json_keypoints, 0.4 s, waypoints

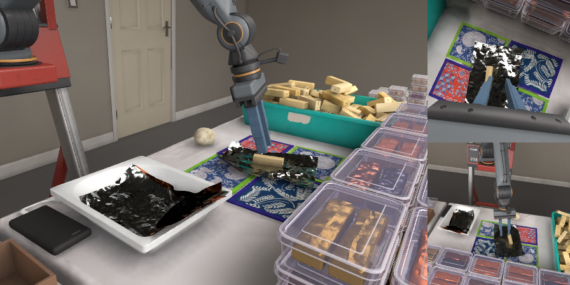R 710 241 71, 27 14 -95, 24 -97 -7, 36. Camera 1018 -476 352, -50 79 -34, 84 55 4
{"arm": {"points": [677.8, 224.9, 185.3, 703.5, 268.6, 73.0, 717.1, 213.9, 69.0]}}

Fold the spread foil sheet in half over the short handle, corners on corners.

{"arm": {"points": [708.8, 100.0, 172.3, 711.2, 178.1, 77.5, 720.0, 131.9, 54.2]}}
